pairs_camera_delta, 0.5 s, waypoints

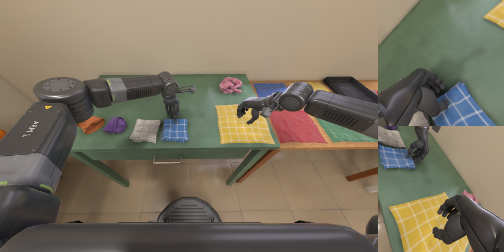R 257 -34 607, 0 60 80, -57 -65 50, 33, tips 15 23 124, 21 71 126, 4 72 125, -13 72 122, -28 74 109. L -70 -42 697, 0 88 47, 0 47 -88, 25, tips 15 -27 124, 21 -67 125, 4 -67 125, -13 -67 122, -28 -68 109. Base. Head 0 52. Camera 1417, 0 -60 -80

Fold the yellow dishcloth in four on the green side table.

R: position x=+0 y=+0 z=+0 grip=+1 thumb thumb_x=+0 thumb_y=+0 thumb_z=+0 index index_x=+0 index_y=+0 index_z=+0 middle middle_x=+0 middle_y=+0 middle_z=+0 ring ring_x=+0 ring_y=+0 ring_z=+0 little little_x=+0 little_y=+0 little_z=+0 | L: position x=+0 y=-23 z=+7 rotation rx=+0.1 ry=+0.0 rz=+0.0 grip=-1 thumb thumb_x=+0 thumb_y=-1 thumb_z=+1 index index_x=+0 index_y=+0 index_z=+0 middle middle_x=+0 middle_y=-1 middle_z=+0 ring ring_x=+0 ring_y=+0 ring_z=+0 little little_x=+0 little_y=-1 little_z=+0
